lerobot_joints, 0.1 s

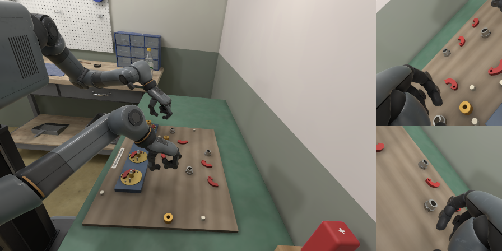R joints 27 34 -52 112 11 -75 48, 541 -57 73, 3 -8 -100, 96 27 1, 15, tips 17 24 107, 26 68 109, 6 44 75, -13 40 67. L joints -1 42 -16 128 30 -73 20, 501 232 108, 0 0 -100, -96 29 0, 12, tips 17 -26 107, 26 -66 109, 6 -44 74, -13 -41 66. Torso joints 744. Base. Camera 558 -513 512, 8 86 -51, 99 -4 10
{"right_j1.pos": 26.5, "right_j2.pos": 34.1, "right_j3.pos": -51.9, "right_j4.pos": 112.0, "right_j5.pos": 10.9, "right_j6.pos": -75.4, "right_j7.pos": 47.8, "right_grip.pos": 16, "right_thumb_x.pos": 17.5, "right_thumb_y.pos": 23.9, "right_thumb_z.pos": 107.4, "right_index_x.pos": 25.9, "right_index_y.pos": 68.2, "right_index_z.pos": 108.6, "right_middle_x.pos": 5.6, "right_middle_y.pos": 43.6, "right_middle_z.pos": 75.0, "right_ring_x.pos": -13.1, "right_ring_y.pos": 40.0, "right_ring_z.pos": 66.5, "left_j1.pos": -0.6, "left_j2.pos": 41.8, "left_j3.pos": -15.8, "left_j4.pos": 128.0, "left_j5.pos": 30.0, "left_j6.pos": -73.0, "left_j7.pos": 19.7, "left_grip.pos": 13, "left_thumb_x.pos": 17.4, "left_thumb_y.pos": -26.3, "left_thumb_z.pos": 107.3, "left_index_x.pos": 25.7, "left_index_y.pos": -66.1, "left_index_z.pos": 108.7, "left_middle_x.pos": 5.6, "left_middle_y.pos": -43.5, "left_middle_z.pos": 74.4, "left_ring_x.pos": -13.1, "left_ring_y.pos": -40.6, "left_ring_z.pos": 66.3, "t1.pos": 743.8, "forward.pos": 0.0, "left.pos": 0.0, "turn_left.pos": 0.0}

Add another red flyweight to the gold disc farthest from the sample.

{"right_j1.pos": 32.8, "right_j2.pos": 26.9, "right_j3.pos": -50.0, "right_j4.pos": 96.7, "right_j5.pos": 10.1, "right_j6.pos": -74.4, "right_j7.pos": 54.2, "right_grip.pos": 16, "right_thumb_x.pos": 17.5, "right_thumb_y.pos": 23.7, "right_thumb_z.pos": 107.4, "right_index_x.pos": 26.4, "right_index_y.pos": 68.2, "right_index_z.pos": 108.5, "right_middle_x.pos": 5.6, "right_middle_y.pos": 43.5, "right_middle_z.pos": 74.4, "right_ring_x.pos": -13.1, "right_ring_y.pos": 40.0, "right_ring_z.pos": 66.6, "left_j1.pos": -0.5, "left_j2.pos": 41.9, "left_j3.pos": -15.8, "left_j4.pos": 127.9, "left_j5.pos": 30.1, "left_j6.pos": -73.0, "left_j7.pos": 19.7, "left_grip.pos": 13, "left_thumb_x.pos": 17.0, "left_thumb_y.pos": -25.9, "left_thumb_z.pos": 107.6, "left_index_x.pos": 26.0, "left_index_y.pos": -65.5, "left_index_z.pos": 108.6, "left_middle_x.pos": 5.6, "left_middle_y.pos": -43.6, "left_middle_z.pos": 74.2, "left_ring_x.pos": -13.3, "left_ring_y.pos": -40.4, "left_ring_z.pos": 65.8, "t1.pos": 743.5, "forward.pos": 0.0, "left.pos": 0.0, "turn_left.pos": 0.0}
